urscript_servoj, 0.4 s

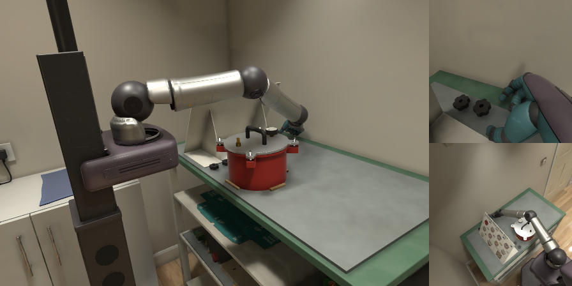R joints 15 88 42 45 25 30 -36, 778 179 37, -10 71 -70, 98 18 3, 30, tips 15 16 124, 15 78 125, 6 44 75, -10 40 66, -21 39 60. Torso joints 770. Base. Camera -138 -818 471, 45 83 -33, 86 -50 -8
servoj([0.2661, 1.5282, 0.7381, 0.7862, 0.4403, 0.5234, -0.6311])
rq_move(175)
set_thumb([0.015, 0.016, 0.124])
set_index([0.015, 0.078, 0.125])
set_middle([0.006, 0.044, 0.075])
set_ring([-0.010, 0.040, 0.066])
set_little([-0.021, 0.039, 0.060])
set_torso([0.770])
set_base([0.000, 0.000, 0.0000])

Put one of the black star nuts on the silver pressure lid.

servoj([0.2264, 1.5474, 0.7366, 0.7553, 0.4417, 0.5083, -0.6187])
rq_move(174)
set_middle([0.006, 0.043, 0.074])
